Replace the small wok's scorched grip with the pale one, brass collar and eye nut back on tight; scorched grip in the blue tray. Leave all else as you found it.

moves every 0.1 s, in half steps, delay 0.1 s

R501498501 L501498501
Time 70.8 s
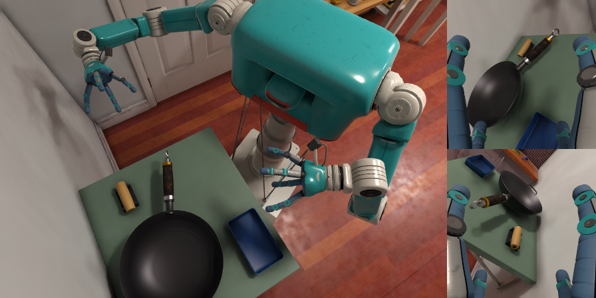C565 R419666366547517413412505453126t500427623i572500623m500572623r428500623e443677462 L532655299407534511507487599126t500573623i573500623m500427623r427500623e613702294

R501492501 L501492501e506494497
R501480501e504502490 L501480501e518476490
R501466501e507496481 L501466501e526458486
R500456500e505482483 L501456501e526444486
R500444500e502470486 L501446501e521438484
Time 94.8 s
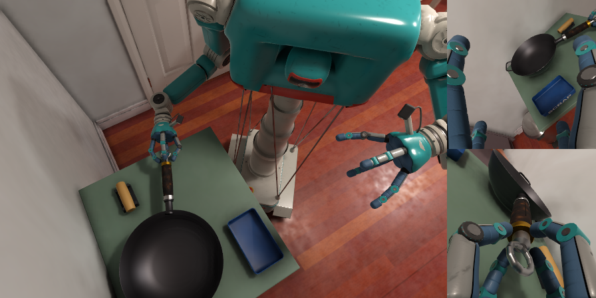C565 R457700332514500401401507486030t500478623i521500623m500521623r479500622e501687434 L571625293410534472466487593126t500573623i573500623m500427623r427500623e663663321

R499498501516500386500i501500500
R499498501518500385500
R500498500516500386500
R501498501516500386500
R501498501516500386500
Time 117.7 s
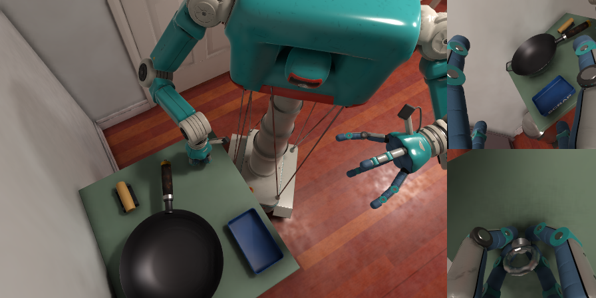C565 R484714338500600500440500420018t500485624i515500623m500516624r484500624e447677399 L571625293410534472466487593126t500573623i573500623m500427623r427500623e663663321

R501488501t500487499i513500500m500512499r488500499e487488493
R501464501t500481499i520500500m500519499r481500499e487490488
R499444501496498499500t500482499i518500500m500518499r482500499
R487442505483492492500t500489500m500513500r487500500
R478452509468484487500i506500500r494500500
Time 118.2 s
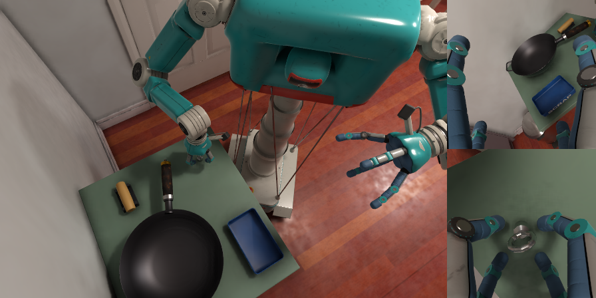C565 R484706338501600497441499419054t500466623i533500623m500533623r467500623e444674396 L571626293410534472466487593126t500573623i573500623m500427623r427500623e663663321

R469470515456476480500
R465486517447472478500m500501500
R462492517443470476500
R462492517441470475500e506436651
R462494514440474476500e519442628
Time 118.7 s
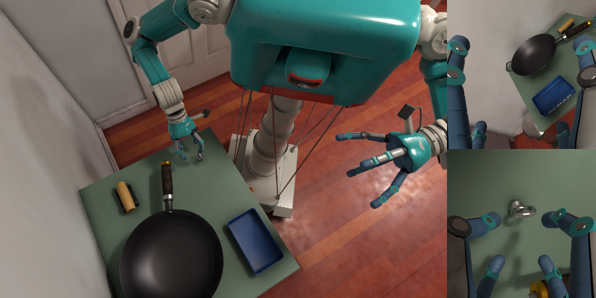C565 R475700341528585455460468414061t500463623i537500623m500537623r463500623e436658434 L571625293410534472466487593126t500573623i573500623m500427623r427500623e663663321

R462496511439482478500
R463498510443494482500
R463500507449504485500e544496558
R466500504450514483500e588548553
R466502504446526482500e639590545
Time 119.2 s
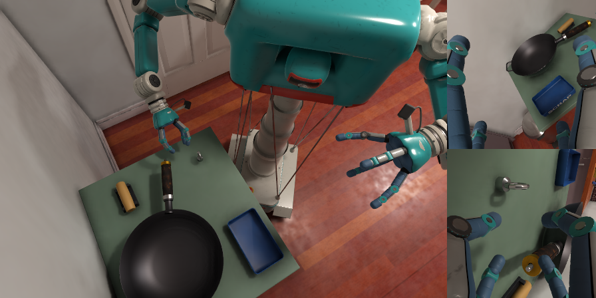C565 R466699343542551425457439434061t500463623i537500623m500537623r463500623e443651452 L571625293410534472466487593126t500573623i573500623m500427623r427500623e663663321

R466504504446534482500e670604523
R466506501446540482500e674598491
R473506491453536483500e649582462
R484504479467528488500e603562449
R492500473480516492500
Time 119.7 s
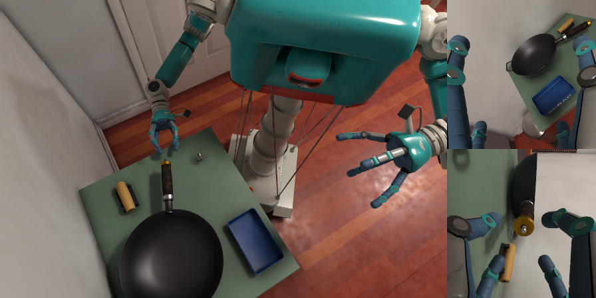C565 R456700341517504401431429486061t500463623i537500623m500537623r463500623e487677452 L571625293410534472466487593126t500573623i573500623m500427623r427500623e663663321

R498498482
hold
hold
R501498501
R501498496
R501498482
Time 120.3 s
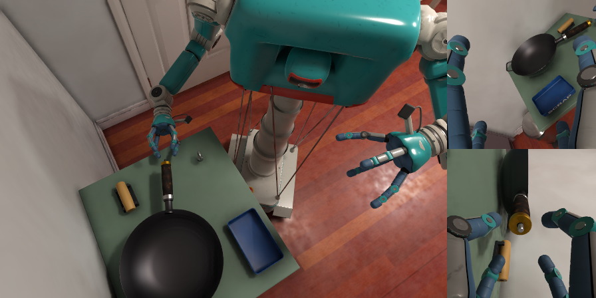C565 R456700339514500401430429490061t500463623i537500623m500537623r463500623e489680449 L571625293410534472466487593126t500573623i573500623m500427623r427500623e663663321

R502498469499498501500
R505498466
R505498469
R505498472
R504496476
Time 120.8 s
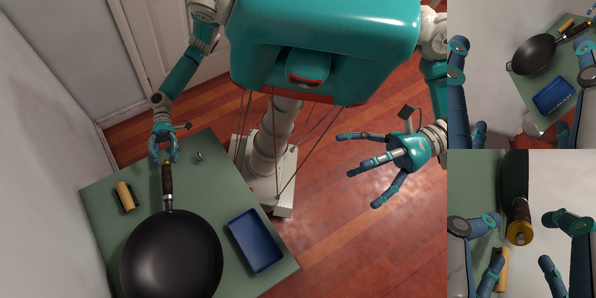C565 R457700331515499401430429490061t500463623i537500623m500537623r463500623e486683443 L571625293410534472466487593126t500573623i573500623m500427623r427500623e663663321

hold
R500498497
hold
hold
Rt500507500i493500500m500494500r506500500
Rt500512500i488500500m500488500r512500500
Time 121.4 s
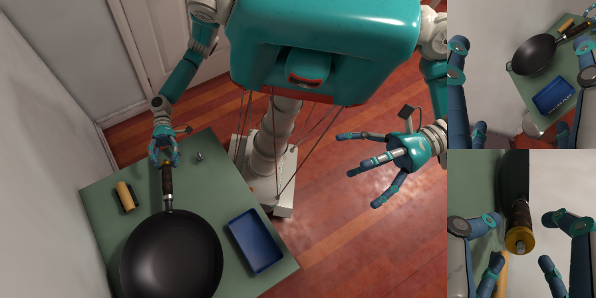C565 R457700329515499401430429490059t500464623i536500623m500537623r464500623e486683442 L571625293410534472466487593126t500573623i573500623m500427623r427500623e663663321

Rt500512500i488500500m500488500
Rt500511500i488500500m500488500r512500500
Rt500505500i495500500m500495500r505500500
Rt500504500i495500500m500495500r505500500
Rt500504498i495500498m500495498r505500498
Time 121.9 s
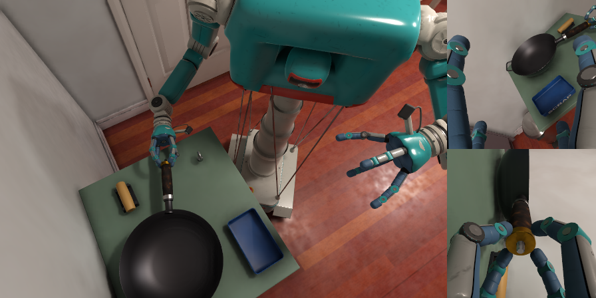C565 R457700329515499401430429490032t500478623i523500623m500523623r477500623e486683442 L571625293410534472466487593126t500573623i573500623m500427623r427500623e663663321

Rt500509496i488500495m500488495r512500495
R500498508t500512495i484500493m500485493r515500493
R495498528i486500493
R497496541506500500500t500510496
R507490537523500502500t500509496i488500494m500489495r512500495
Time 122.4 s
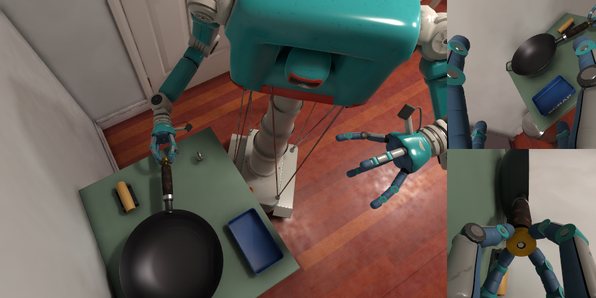C565 R456700333515501401430429489026t500481623i519500622m500519622r480500622e487681446 L571625293410534472466487593126t500573623i573500623m500427623r427500623e663663321

R515488519531498505500t500508496i489500495r511500495e432448560
R514488505527500503500m500490496r510500496
R513492498521500504500i490500496
R511492497517500502500
R511492497517500502500e421456505
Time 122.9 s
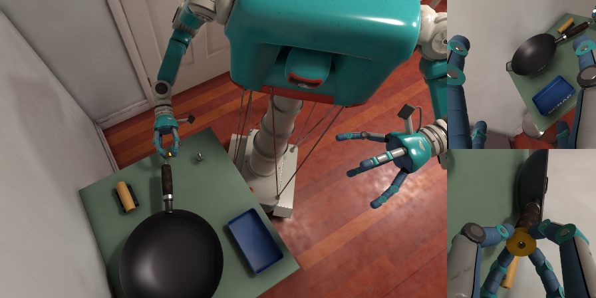C565 R460699335515522404433431473026t500481622i519500622m500520622r480500622e472671455 L571625293410534472466487593126t500573623i573500623m500427623r427500623e663663321

R510492495517500502500i489500495r511500495
R513488493516498501500e480494492
R514488491517498502500e531526491
R521490489531500505500e553550476
R526488486545502507500e526550455
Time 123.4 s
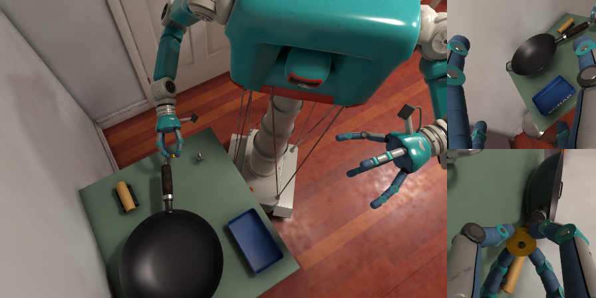C565 R464697334516542410435436459026t500481622i519500622m500520622r480500622e466670453 L571625293410534472466487593126t500573623i573500623m500427623r427500623e663663321

R529488481554502510500e485544428
R533492476560502510500e459542395
R539500473564502511500
R543508472565502509500
R546518469565500509500
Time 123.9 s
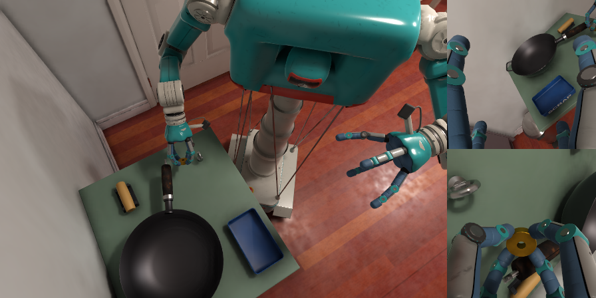C565 R474697327509583445439461431026t500481622i519500622m500520622r480500622e458681423 L571625293410534472466487593126t500573623i573500623m500427623r427500623e663663321

R549528466567500511500
R549536466564498511500e495496336
R547538467560498510500e491478355
R536540476548500507500e491472393
R519540488526500505500e490478447
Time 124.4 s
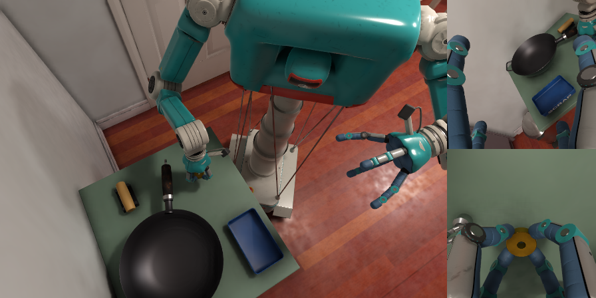C565 R486708320501600496441497419026t500481622i519500622m500520622r480500622e455679383 L571625293410534472466487593126t500573623i573500623m500427623r427500623e663663321

R507538498508500500500e485486486
R501526501501500499500e484490499
R500514500e489494500
hold
hold
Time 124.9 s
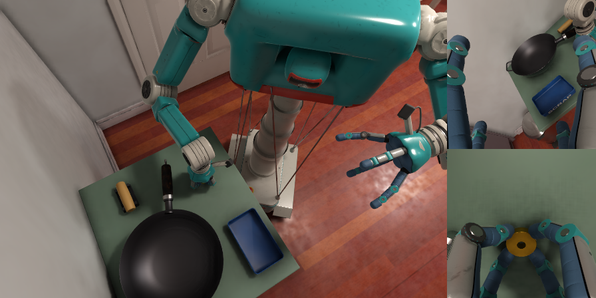C565 R487714319500600500441500419026t500481622i519500622m500520622r480500622e452677381 L571626293410534472466487593126t500573623i573500623m500427623r427500623e663663321

hold
Rt500507497i491500496m500491496r509500496
R501496501500498500500t500503499i496500499m500496499r503500499e489490498
Rt500499500i501500500m500501500r499500500e483486495
R499490501t500498500i502500500m500502500r498500500e483484492
R497472500500498503500t500497500i503500500m500503500r497500500e478478482
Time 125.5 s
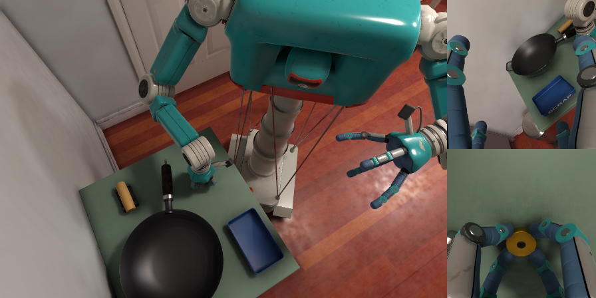C565 R487714319500600500442500419029t500479623i521500622m500521622r479500622e450674380 L571625293410534472466487593126t500573623i573500623m500427623r427500623e663663321

R497452500503492506500t500496500i504500500m500504500r496500500e471462467
R493446496510472515500t500488500i512500500m500512500r488500500e463438440
R487450493519454523500t500484501i516500501m500516501r484500501e462416418
R481456491522446529500i514500501m500514501e471406412
R480458492522444529500t500492500i509500500e482404417
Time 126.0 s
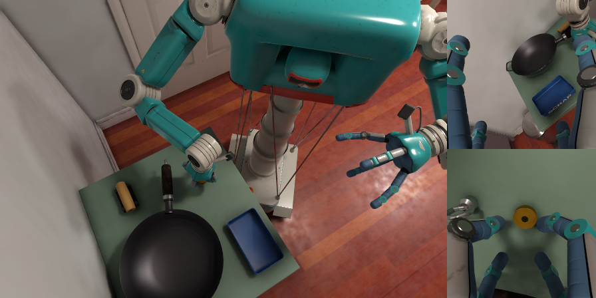C565 R484702318482598509468503405058t500464623i535500623m500535623r465500623e441656364 L571626293410534472466487593126t500573623i573500623m500427623r427500623e663663321

R481460493522442529500i505500500r496500500e493404422
R480460495524442530500m500502500r498500500e502406428
R483460495524442530500e512410435
R483462495522442532500m500501500e518410440
R481468496522442532500e528412444
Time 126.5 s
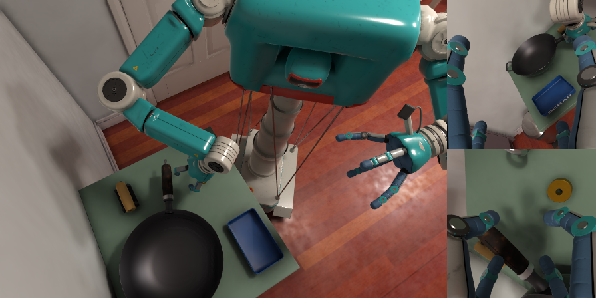C565 R478691316450586510518521404065t500461623i539500623m500539623r461500623e442631345 L571625293410534472466487593126t500573623i573500623m500427623r427500623e663663321

R480476498524442530500e533418451
R480488498522442529500e538426456
R482500499522444529500e544436459
R482506499519452526500e548448463
R486510500515462522500e544464470
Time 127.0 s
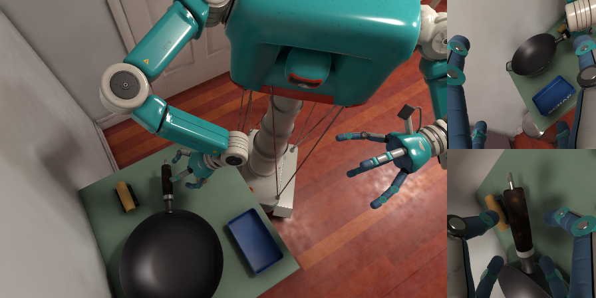C565 R473689315428569495550546427066t500460623i539500623m500539623r461500623e450615335 L571626293410534472466487593126t500573623i573500623m500427623r427500623e663663321

R493506502509478511500e526480484
R499500501503492503500
hold
R499498501
R499500501
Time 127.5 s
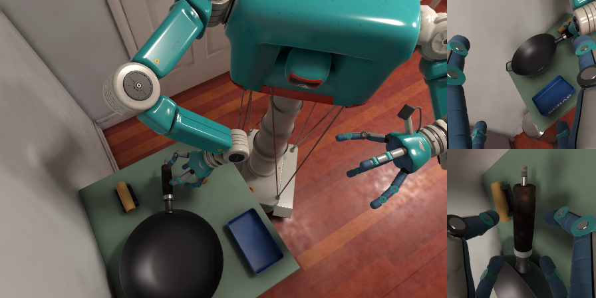C565 R471690315424564488556554437066t500460623i539500623m500539623r461500623e456610331 L571625293410534472466487593126t500573623i573500623m500427623r427500623e663663321

R486512500
R476522499
R470528499500502500500
R470526497
R472522498
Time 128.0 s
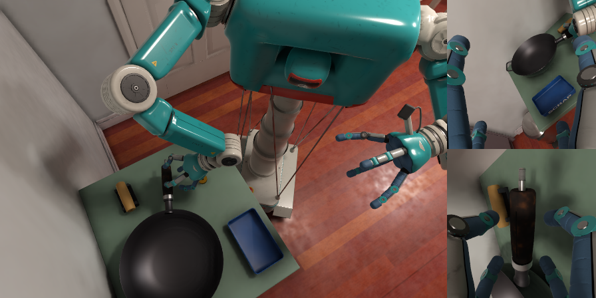C565 R466695314424564489555554436066t500460623i539500623m500539623r461500623e454612333 L571625293410534472466487593126t500573623i573500623m500427623r427500623e663663321

R474518498
R484510499
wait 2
R501498501
hold
Rt500508500i492500500m500492500r508500500
Rt500512500i488500500m500488500r512500500
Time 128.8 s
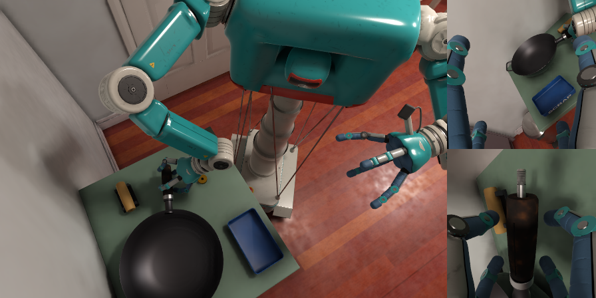C565 R461699314424564488555554436065t500461623i539500623m500539623r461500623e452614334 L571625293410534472466487593126t500573623i573500623m500427623r427500623e663663321

Rt500512500i488500500m500488500r512500500
Rt500504499i494500499m500494499r506500499
Rt500513495i480500493m500480493r519500493
Rt500523489i467500483m500468483r532500483
R498496514t500525487i465500480m500465480r535500480
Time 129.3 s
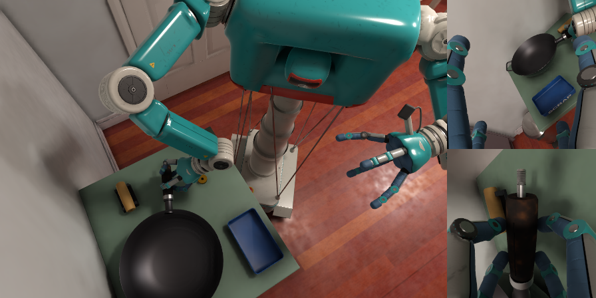C565 R461699314424564488555554436044t500471623i529500623m500529623r472500623e452614334 L571625293410534472466487593126t500573623i573500623m500427623r427500623e663663321

R495496537t500523489i468500482m500468482r532500482
R493496554t500521490i470500483m500470483r530500484
R492496561t500519491i471500484m500471484r529500485
R492496564i472500485m500472485r528500485
R491496565t500518492i473500486m500472486r527500486e486504512
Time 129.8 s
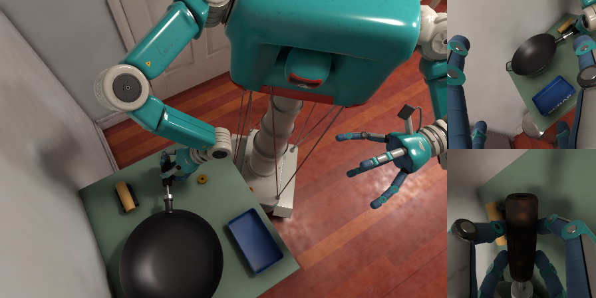C565 R460699325424564488555554436040t500474622i527500622m500527622r473500622e447615337 L571625293410534472466487593126t500573623i573500623m500427623r427500623e663663321

R491496565
R492496564m500473486r527500487
R492496564
R492494564r526500487
R506476555
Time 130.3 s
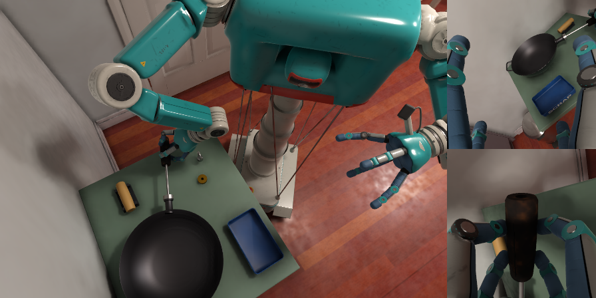C565 R457699342424564488555554436040t500474622i527500622m500527622r473500622e443618341 L571625293410534472466487593126t500573623i573500623m500427623r427500623e663663322

R528444540499500499500e515474484
R550434506501496496500e539452465
R561450461504494490500e540446466
R564472432505492486500
R563486419507490484500
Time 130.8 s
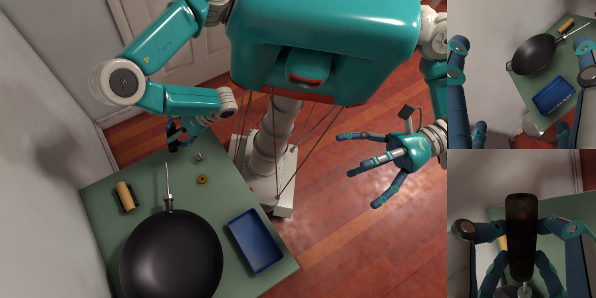C565 R468688343428569487560551439040t500474622i527500622m500527622r473500622e450608335 L571625293410534472466487593126t500573623i573500623m500427623r427500623e663663321

R561492415507490484500 L514498500
R563492413507490484500 L538498495
R563494413505490483500 L553498490
R564496415505490483500 L556496490
R564498415505490483500 L542496493
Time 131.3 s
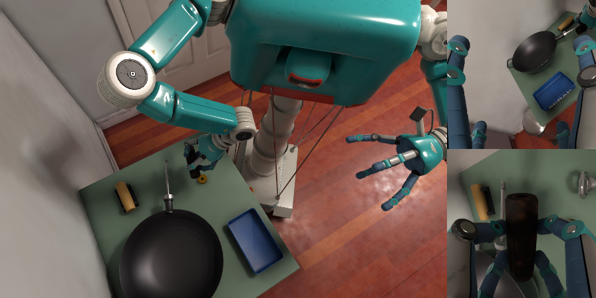C565 R485686319441579485573545448040t500474622i527500622m500527622r473500622e458604331 L579625291410534472466487593126t500573623i573500623m500427623r427500623e670662326

R565498416505488483500 L520498497
R567502417504488484500
R566504419504490484500
R568506422507490484500 L500498503
R571508421507490484500
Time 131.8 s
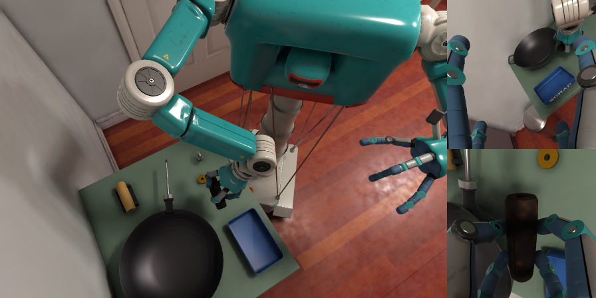C565 R503687297455588485583536458040t500474622i527500622m500527622r473500622e469607326 L583625290410534472466487593126t500573623i573500623m500427623r427500623e672662328

R570512423505490483500
R570512423504490484500
R570512423504490484500
R571512424505490483500
R563510430504490484500
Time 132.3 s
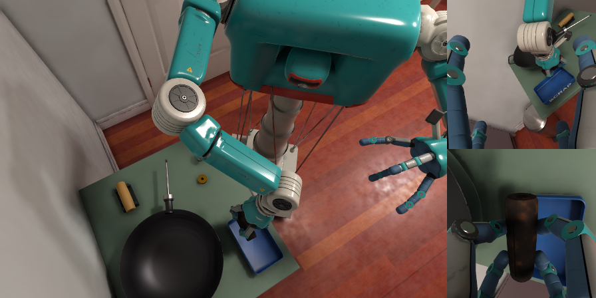C565 R521691278468594486591526467040t500474622i527500622m500527622r473500622e482614322 L583625290410534472466487593126t500573623i573500623m500427623r427500623e672662328

R551506443502492489500
R531502464501496493500
R514500485
R503498497
hold
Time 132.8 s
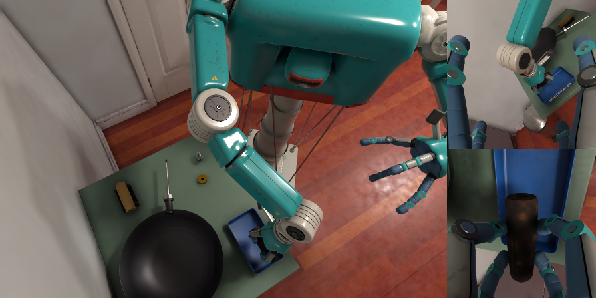C565 R532693265477597488594519473040t500474622i527500622m500527622r473500622e497621322 L583625290410534472466487593126t500573623i573500623m500427623r427500623e672662328

hold
hold
hold
L500496503
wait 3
R492516506
R482536510500502500500
R479548513
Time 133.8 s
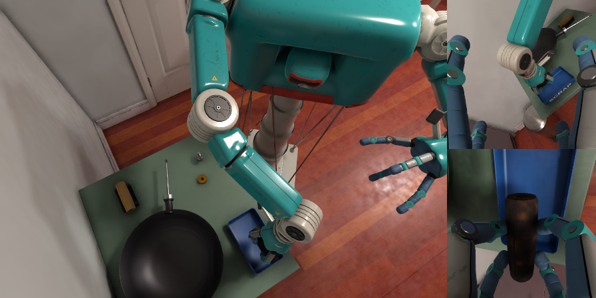C565 R531696265477597488594519472040t500474622i527500622m500527622r473500622e496623323 L583625291410534472466487593126t500573623i573500623m500427623r427500623e672662328

R482550510
R489548506
R497544503
R500532503
R500520503499502499500t500517493i473499486r526499487
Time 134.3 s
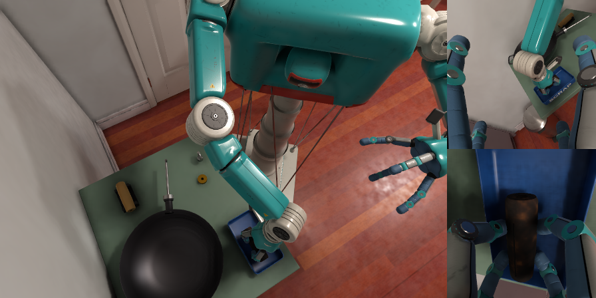C565 R528709267477597488594519472040t500474622i527500622m500527622r473500622e496631324 L583625291410534472466487593126t500573623i573500623m500427623r427500623e672662328

R501508501
R501504501500500500500
hold
Ri474499487r526499488
Rt500513495i480499491m500480491r520499492
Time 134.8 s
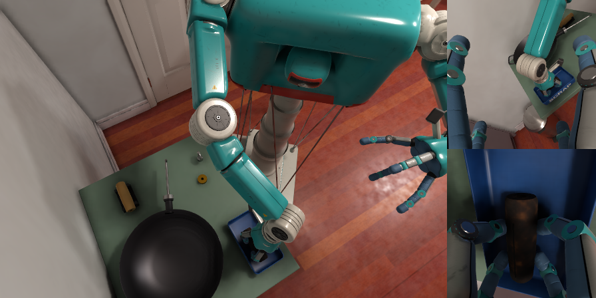C565 R528710267477597487594518471041t500473622i527500622m500527622r473500622e497631324 L583625291410534472466487593126t500573623i573500623m500427623r427500623e672662328

Rt500505499i493500498m500493498r507500498
R500504503501500499500t500499500i501500500m500501500r499500500
Rt500498500i502500500m500502500r498500500
R503500503500500500500t500497500i503500500m500503500r497500500
R507476504t500497500i503500500m500503500r497500500e497478494 L501496501
R510446510t500493500i508500500m500508500r493500500
R498424514m500508501r493500501
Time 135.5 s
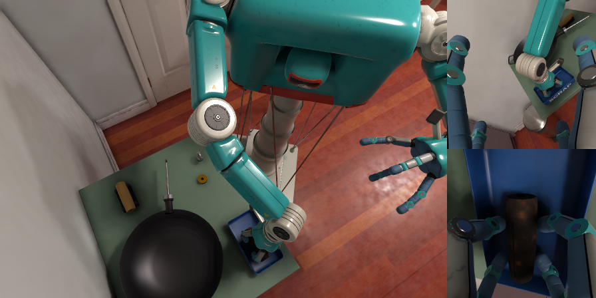C565 R529708267477597487594518471049t500469623i531500622m500531622r469500622e496630324 L583625290410534472466487593126t500573623i573500623m500427623r427500623e672662328

R479422522i505500501m500505501r495500501
R447434527 L499498501
R422450533
R409458535t500500501e401454517
R406462535500500503500
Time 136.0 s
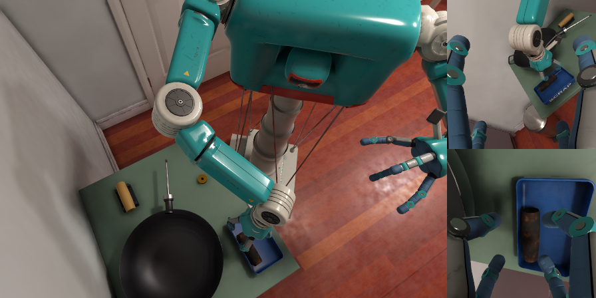C565 R514690275477597487594518471061t500463623i537500623m500537623r463500623e473614324 L583625291410534472466487593126t500573623i573500623m500427623r427500623e672662328

R405468537
R402476537
R402482537
R401488538500498500500
R401494538e424482555
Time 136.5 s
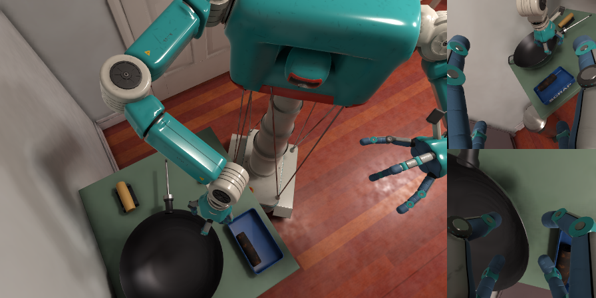C565 R491685283476596487594519471061t500463624i537500623m500537623r463500623e454608333 L583625291410534472466487593126t500573623i573500623m500427623r427500623e672662328

R402498537e434480556
R402498537500500503500
R402496537
R402494537
R401498538
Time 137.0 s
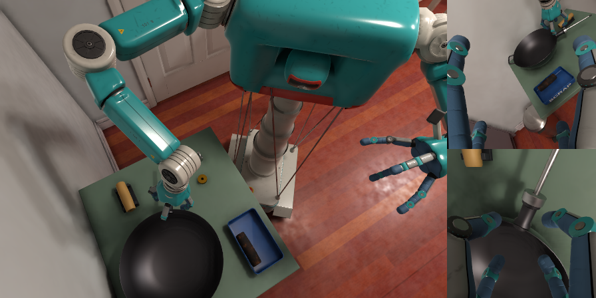C565 R461684294475596486594520472061t500463624i537500623m500537623r463500623e433603352 L583625291410534472466487593126t500573623i573500623m500427623r427500623e672663327

R401502538
R402508537499500501500e462488563
R408524537
R415536532
R430542528
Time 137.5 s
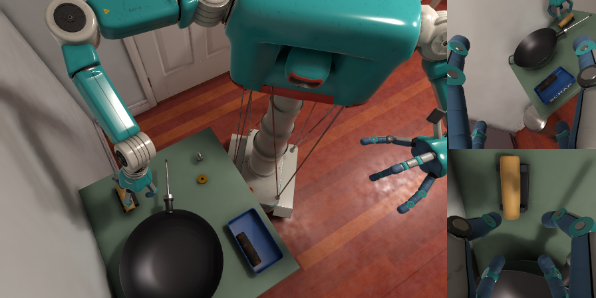C565 R436690303475596486594520472061t500463624i537500623m500537623r463500623e423602368 L583625291410534472466487593126t500573623i573500623m500427623r427500623e672662328

R450534518
R473518511
hold
hold
hold
hold
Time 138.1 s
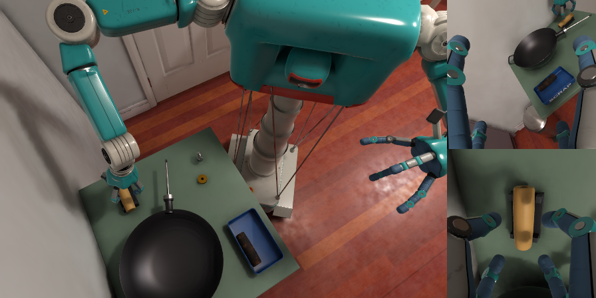C565 R429695306475596486594520472061t500463624i537500623m500537623r463500623e422604371 L583625291410534472466487593126t500573623i573500623m500427623r427500623e672662328

hold
R499518499t500503499i496500499m500497499r504500499
R496540496t500511497i486500496m500486496r514500496
R493548493t500503499i496500499m500496499r504500499
R491546495497500500500t500510498i486500497m500486497r514500497
R490540496t500497501i504500502m500504502r496500502
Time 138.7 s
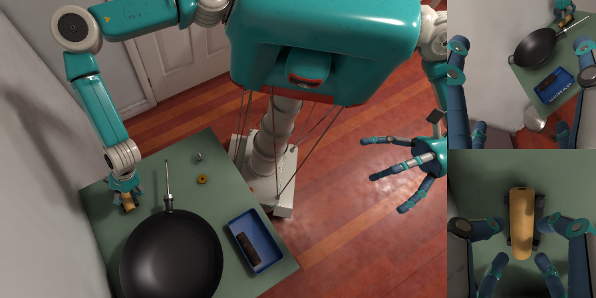C565 R428703304475596486594520472047t500470622i529500621m500529621r471500621e423610367 L583625291410534472466487593126t500573623i573500623m500427623r427500623e672662328

R491534497
R494518497
R499504499t500498501
Ri504500501m500504501
Ri504500501
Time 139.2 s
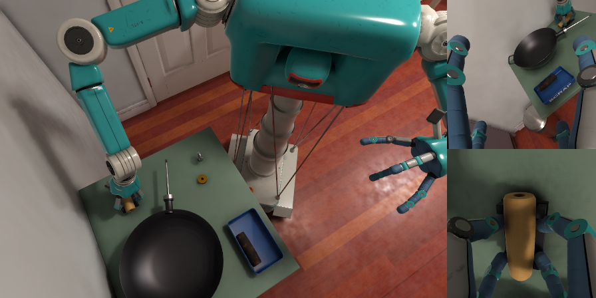C565 R426709303475596485594520472050t500467623i531500623m500531623r468500623e423613366 L583625291410534472466487593126t500573623i573500623m500427623r427500623e672662328

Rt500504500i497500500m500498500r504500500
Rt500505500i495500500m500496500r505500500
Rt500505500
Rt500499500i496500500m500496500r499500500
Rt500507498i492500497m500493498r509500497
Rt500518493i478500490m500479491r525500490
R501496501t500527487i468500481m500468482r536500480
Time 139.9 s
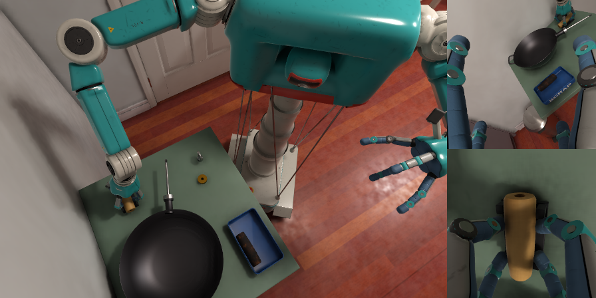C565 R426709303475596485594520472043t500470623i526500623m500527623r471500623e423613366 L583625291410534472466487593126t500573623i573500623m500427623r427500623e672662328

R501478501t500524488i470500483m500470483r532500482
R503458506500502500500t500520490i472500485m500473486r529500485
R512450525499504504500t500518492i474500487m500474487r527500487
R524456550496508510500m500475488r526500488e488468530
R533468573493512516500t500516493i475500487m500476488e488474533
